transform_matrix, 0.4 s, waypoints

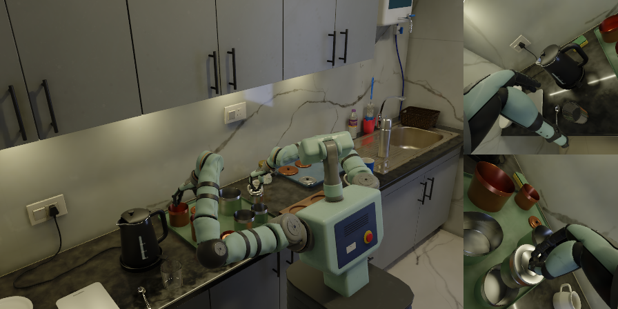R 534 -38 172, 6 3 -100, 85 52 7, 5, tips 13 30 104, 19 49 106, 4 47 105. L 346 429 350, 0 0 -100, -87 -50 0, 81, tips 13 10 103, 18 -89 104, 3 -90 105. Base. Camera -740 1049 1060, 74 -55 -39, -62 -79 -5
right matrix: -0.521 0.852 0.056 0.534 0.853 0.520 0.033 -0.038 -0.001 0.065 -0.998 0.172; gripper: 0.005; thumb: 0.013 0.030 0.104; index: 0.019 0.049 0.106; middle: 0.004 0.047 0.105
left matrix: 0.498 -0.867 0.002 0.346 -0.867 -0.498 0.001 0.429 0.001 -0.002 -1.000 0.350; gripper: 0.081; thumb: 0.013 0.010 0.103; index: 0.018 -0.089 0.104; middle: 0.003 -0.090 0.105
base: 0.000 0.000 0.000

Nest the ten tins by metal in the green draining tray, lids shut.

right matrix: -0.505 0.862 0.048 0.526 0.863 0.504 0.029 -0.050 0.001 0.056 -0.998 0.146; gripper: 0.000; thumb: 0.014 0.043 0.099; index: 0.017 0.038 0.101; middle: 0.003 0.043 0.103
left matrix: 0.498 -0.867 0.002 0.346 -0.867 -0.498 0.001 0.430 0.000 -0.002 -1.000 0.349
